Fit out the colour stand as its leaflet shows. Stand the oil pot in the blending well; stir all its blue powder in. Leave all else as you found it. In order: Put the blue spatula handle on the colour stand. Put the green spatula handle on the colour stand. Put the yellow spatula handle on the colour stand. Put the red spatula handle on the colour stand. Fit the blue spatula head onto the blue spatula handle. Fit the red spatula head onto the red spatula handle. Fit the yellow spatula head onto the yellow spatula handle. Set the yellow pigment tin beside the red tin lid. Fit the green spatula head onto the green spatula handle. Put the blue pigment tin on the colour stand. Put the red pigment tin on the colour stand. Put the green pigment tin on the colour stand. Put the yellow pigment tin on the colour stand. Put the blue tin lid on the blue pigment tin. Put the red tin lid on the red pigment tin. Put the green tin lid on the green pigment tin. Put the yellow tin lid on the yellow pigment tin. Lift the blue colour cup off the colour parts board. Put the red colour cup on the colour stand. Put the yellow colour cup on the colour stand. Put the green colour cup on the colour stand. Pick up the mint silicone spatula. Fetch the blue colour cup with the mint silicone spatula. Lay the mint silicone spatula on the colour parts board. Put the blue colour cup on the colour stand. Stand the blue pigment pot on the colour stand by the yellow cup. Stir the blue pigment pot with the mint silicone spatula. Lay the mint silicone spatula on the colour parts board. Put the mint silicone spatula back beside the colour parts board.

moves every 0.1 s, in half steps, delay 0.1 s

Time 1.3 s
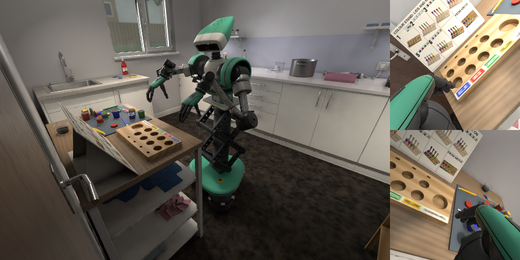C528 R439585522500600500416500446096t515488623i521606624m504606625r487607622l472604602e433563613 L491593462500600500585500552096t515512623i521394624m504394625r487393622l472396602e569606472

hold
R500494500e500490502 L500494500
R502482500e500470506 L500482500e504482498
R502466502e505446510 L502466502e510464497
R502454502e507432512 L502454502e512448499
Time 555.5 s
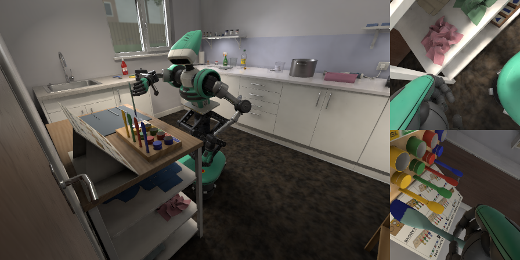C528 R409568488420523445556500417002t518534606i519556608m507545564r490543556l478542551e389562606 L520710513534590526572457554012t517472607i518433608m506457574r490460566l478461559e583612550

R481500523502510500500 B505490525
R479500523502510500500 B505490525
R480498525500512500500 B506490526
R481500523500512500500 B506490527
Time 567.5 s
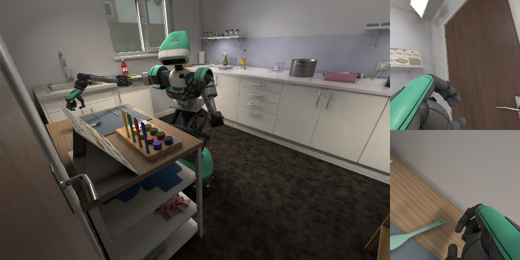C528 R306601515505600494445497417011t517528607i517566608m507543575r490540566l479539559e347575615 L482555436455542421472577557026t515474624i523433625m506432625r490460566l478461559e530625521

R507520486507468510500 L401482545492522505500e466500494
R507520486507468508500 L401488549494522502500
R507520488507470508500 L401494553496522502500
R507520486507470510500 L403502556498522500500
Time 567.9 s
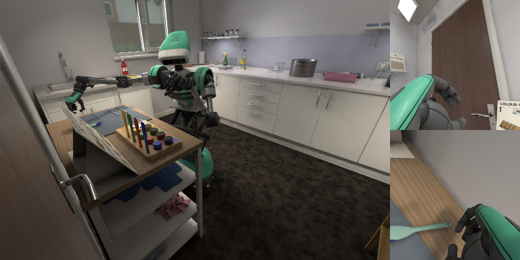C528 R307605512500600498462498408011t517528607i517566608m507543575r490540566l479539559e347576612 L464552444444538426478579557026t515474624i523433625m506432625r490460566l478461559e525625520

R505520486507468510500 L406508558498522500500
R507520486507468510500 L408514562498522500500
R507520488507468508500 L410520564500522500500e475512514
R507522488507470510500 L412526566502522500500
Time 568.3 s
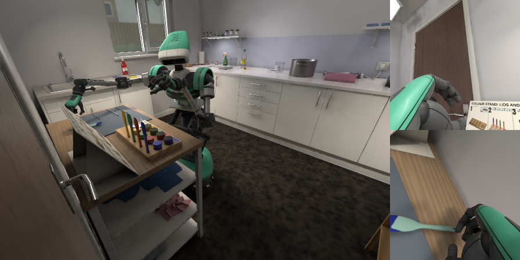C528 R308610509493600503486501401011t517528607i517566608m507543575r490540566l479539559e348577607 L442555458433537436488579559026t515474624i523433625m506432625r490460566l478461559e515627523

R505520488507470510500 L416530568502522498500
R507520486507470510500 L420534569502522498500
R507520486507468508500 L422538569504522498500e489512521
R507520486507468508500 L424542569506522500500e505506508
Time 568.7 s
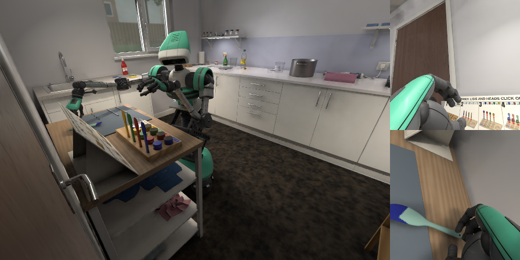C528 R309614507485599505507506400011t517528607i517566608m507543575r490540566l479539559e350578601 L425562473424539448498578562026t515474624i523433625m506432625r490460566l478461559e511630527

R507520488509470509500 L427544571506522500500e503506508
R507518488507472510500 L427546571508522501500e500504504
R505514490505476508500 L427544573508520501500e494504506
R504512494504482506500 L427542573508520503500e494500500
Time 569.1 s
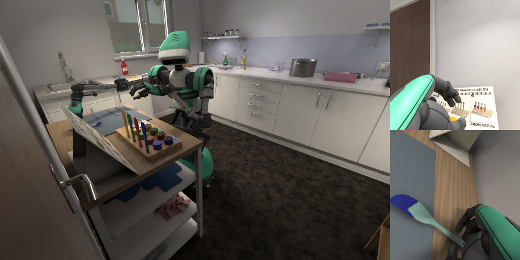C528 R310618504479598506526511404011t517528607i517566608m507543575r490540566l479539559e351579596 L410571488418541461506575566026t515474624i523433625m506432625r490460566l478461559e511631529

R504510496504486504500 L427540575508520505500e488498501
L427536575511518507500e487490489
L427532577511518509500e483488487
R500500500500500500500 L427528579509518511500e477488487
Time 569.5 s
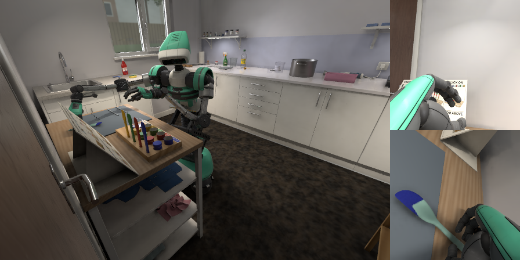C528 R310619503476597506532513406011t517528607i517566608m507543575r490540566l479539559e352579594 L395578503412539474511571570026t515474624i523433625m506432625r490460566l478461559e508630528

L427524581509520513500e468496504
L435518576507518512500e463506520
L446514568507516512500e464510530
L459510553505512510500
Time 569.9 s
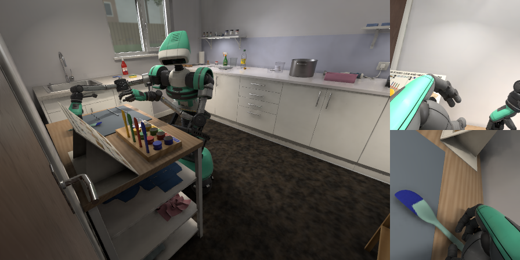C528 R310619503477597506532514406011t517528607i517566608m507543575r490540566l479539559e352579594 L381582519406532487514568572026t515474624i523433625m506432625r490460566l478461559e501630531

L470506538503508508500
L481504523
hold
L500498502502502500500
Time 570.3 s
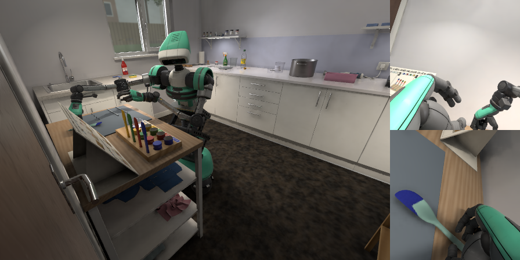C528 R310619503477597506532513406011t517528607i517566608m507543575r490540566l479539559e352579594 L377583525405529491514568572026t515474624i523433625m506432625r490460566l478461559e497631534

hold
L502498498500500500500
R502500500
R506504496500500502500
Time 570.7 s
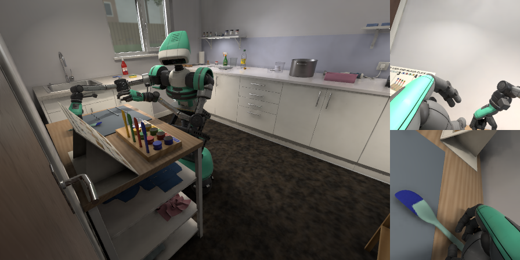C528 R311619503477597506532513406011t517528607i517566608m507543575r490540566l479539559e352579594 L377583524405529492514568572026t515474624i523433625m506432625r490460566l478461559e498631534

R511510491
R513516491
R512520493
R508520495
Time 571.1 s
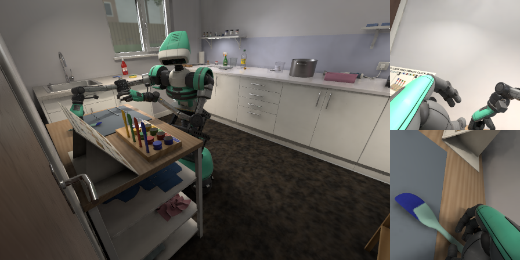C528 R312622502476597506532514406011t517528607i517566608m507543575r490540566l479539559e352580594 L377583524405529492514568572026t515474624i523433625m506432625r490460566l478461559e498631534

R504518496
R502514498
R500510500
hold
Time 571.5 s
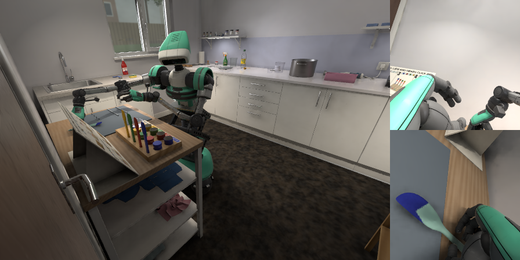C528 R313626501476597506532514406011t517528607i517566608m507543575r490540566l479539559e353582594 L377583524405529492514568572026t515474624i523433625m506432625r490460566l478461559e498631534

hold
hold
R502500500
R502502500
